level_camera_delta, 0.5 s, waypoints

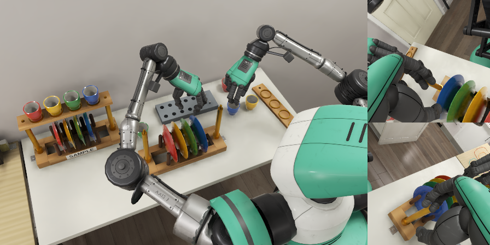R 200 874 772, -4 100 -5, -64 -7 -77, 32, tips 15 24 124, 23 70 126, 6 70 125, -10 40 66, -21 39 59. L 29 852 708, 0 100 0, -99 0 14, 32, tips 15 -24 124, 24 -71 125, 6 -70 125, -10 -40 65, -21 -39 59. Base. Camera 1946, 1 80 60, 100 -2 0

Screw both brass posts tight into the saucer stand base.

R440506479506490496501t500500500i500500500m500500500r500500499l500500500 L418499464499458500501t500500500i500500500m500500500r500500500l500500500 B501500500
